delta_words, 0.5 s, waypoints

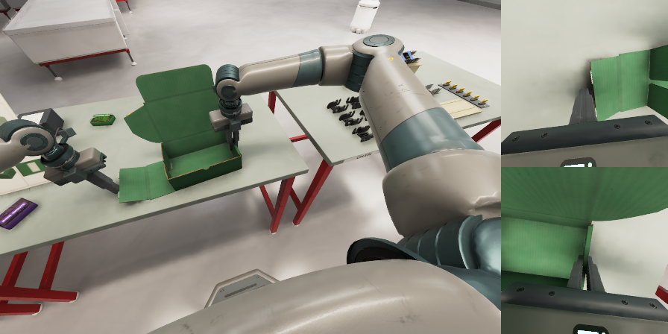R -66 498 490, -4 99 10, 92 0 40, 9. L -460 538 321, 16 98 7, 90 -18 40, 0. Base. Camera 553, 0 79 61, 100 0 0

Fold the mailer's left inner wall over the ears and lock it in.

R down 1 tipaway 0 close 1 L right 35 up 31 away 15 tipaway 3 tipright 6 open 1 B500500500
